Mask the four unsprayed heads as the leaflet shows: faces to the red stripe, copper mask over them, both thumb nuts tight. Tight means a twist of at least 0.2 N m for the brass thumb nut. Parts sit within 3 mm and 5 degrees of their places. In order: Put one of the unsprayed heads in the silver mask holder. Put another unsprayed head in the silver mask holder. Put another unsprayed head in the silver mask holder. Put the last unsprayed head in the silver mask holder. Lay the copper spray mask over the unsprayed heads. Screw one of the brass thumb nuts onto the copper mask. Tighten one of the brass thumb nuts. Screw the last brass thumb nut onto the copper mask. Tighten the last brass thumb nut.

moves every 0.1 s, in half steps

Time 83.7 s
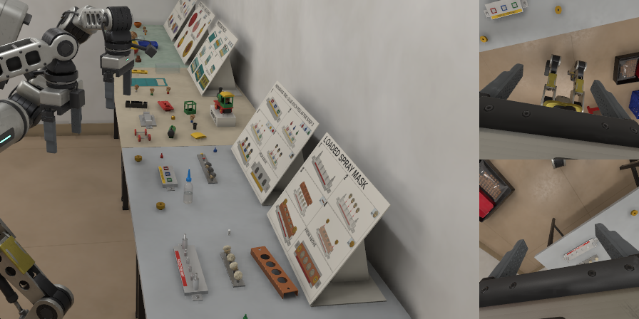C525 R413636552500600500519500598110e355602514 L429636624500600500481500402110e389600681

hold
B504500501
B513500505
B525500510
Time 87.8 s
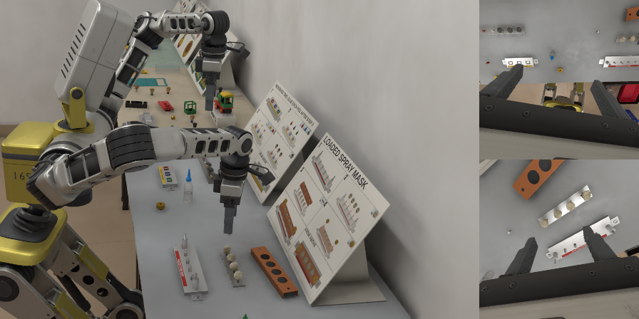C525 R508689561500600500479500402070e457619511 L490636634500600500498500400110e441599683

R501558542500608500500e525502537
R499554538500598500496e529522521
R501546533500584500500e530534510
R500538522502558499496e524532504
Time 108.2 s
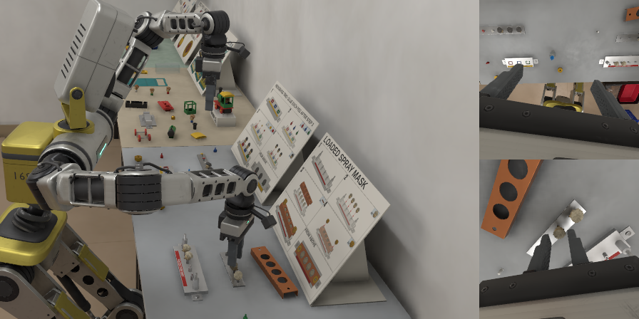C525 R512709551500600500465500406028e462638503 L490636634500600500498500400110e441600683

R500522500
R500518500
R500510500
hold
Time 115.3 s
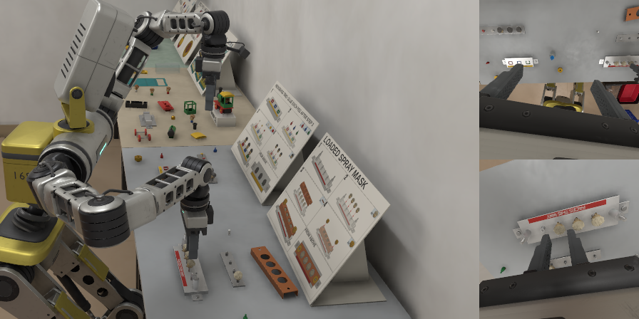C525 R487702547500600500481500598027e448646486 L490636634500600500498500400110e441599683

R529494495500560500500e505488506
R541500493500586500500
R549500491500600500500
R552502487500606500500
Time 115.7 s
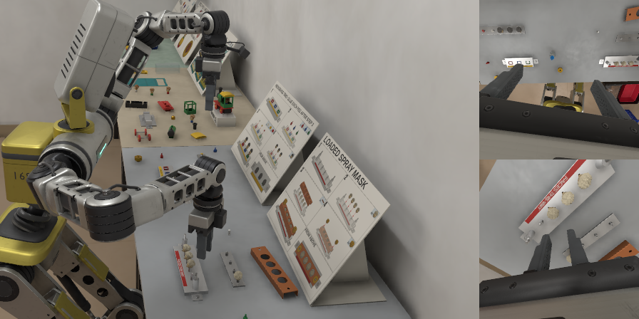C525 R495701546500600500540500592027e451645489 L490636634500600500498500400110e441600683

R552500487499608498500e518490518
R553500489499610498500e519488520
R553498489499610498500e519490520
R551502490500606500500e519494520
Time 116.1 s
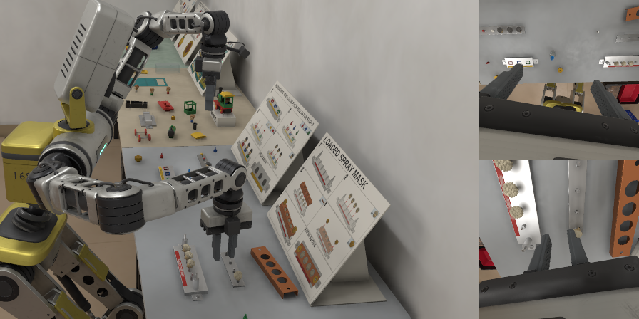C525 R507701543500600500595500531027e455643493 L490636634500600500498500400110e441599683

R543500492502590499500e516494519
R535502494500572500500
R522514495499546498500
R508528498499520498500
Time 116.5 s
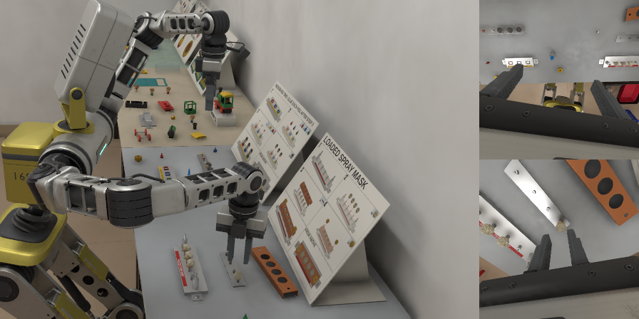C525 R515702542500600500597500477027e459642497 L490636634500600500498500400110e441600683

R502528499500506500500
R500520500
R500510500
hold
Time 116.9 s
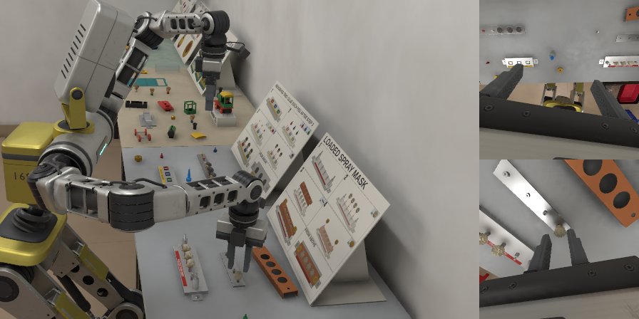C525 R515707542499600500597500474027e459644497 L490636634500600500498500400110e441600683

hold
hold
R500504500
R502508499
R502516499
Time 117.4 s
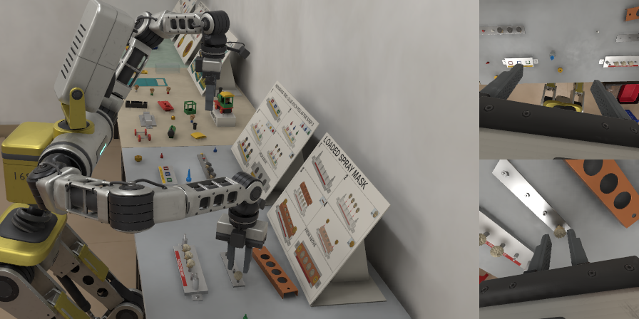C525 R515708542500600500597500474027e459645497 L490636634500600500498500400110e441600683

R500522500
R500522500
R500516500
R500508500
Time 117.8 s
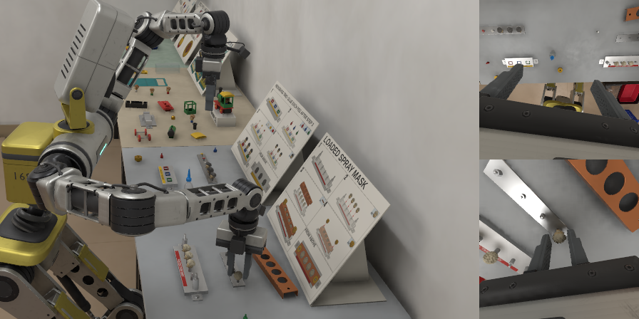C525 R515712542500600500597500474027e460646497 L490636634500600500498500400110e441600683

hold
hold
R500500500499500498496
hold
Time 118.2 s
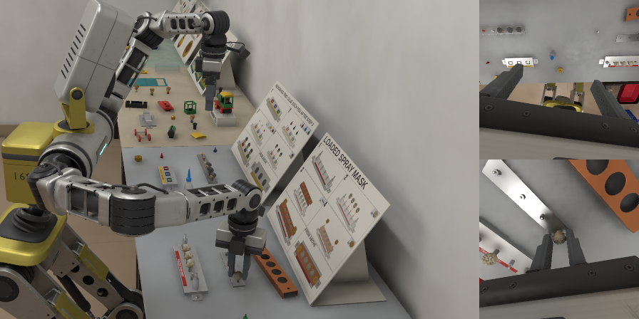C525 R515712542500600500597500474023e460646497 L490636634500600500498500400110e441600683

R500500500500500500496
hold
R500500500500500500496
hold
R500500500500500500496
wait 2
R500492500
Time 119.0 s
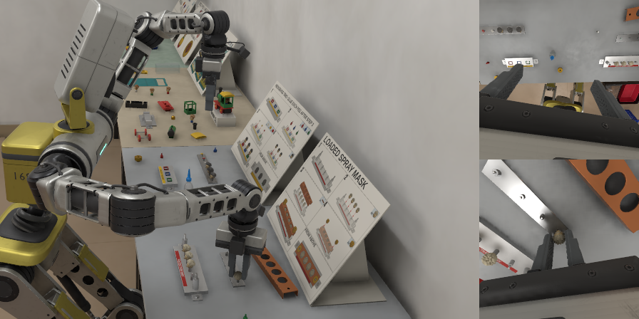C525 R515712542500600500597500474020e460646497 L490636634500600500498500400110e441600683

R500480500
R500460500
R498444501500494500500
R488448499500476500500
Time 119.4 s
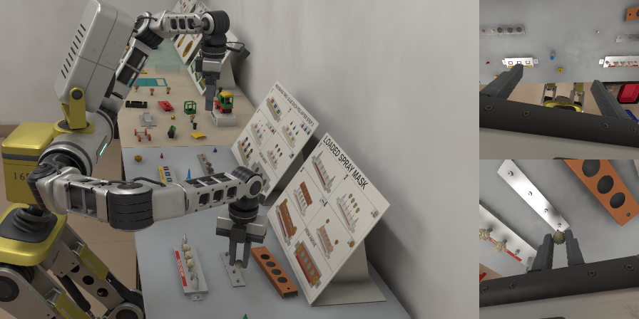C525 R515703542501600500598499479020e459644497 L490636634500600500498500400110e441600683

R479462497500454500500
R467480496500428500500e480492483
R458494497501408502500e475498477
R453500497499396503500
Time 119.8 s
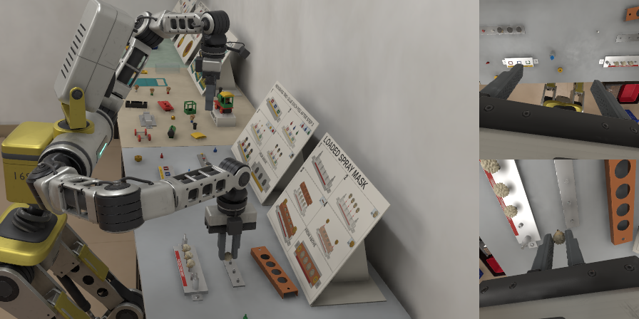C525 R507699541500600500593500537020e454642492 L490636634500600500498500400110e441600683

R452500497498392501500
R451500496500392500500
R451500496500392500500e473508478
R451502496498392501500e475506481
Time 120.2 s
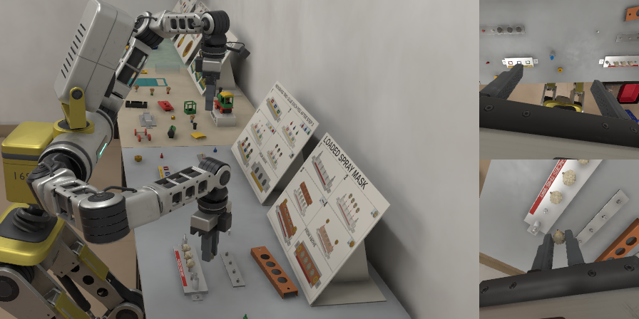C525 R496699540501600500535500594020e448645487 L490636634500600500498500400110e441600683

R453500497499396503500e475508481
R462502497501414502500e478510484
R474506497500436500500
R484522499500464500500
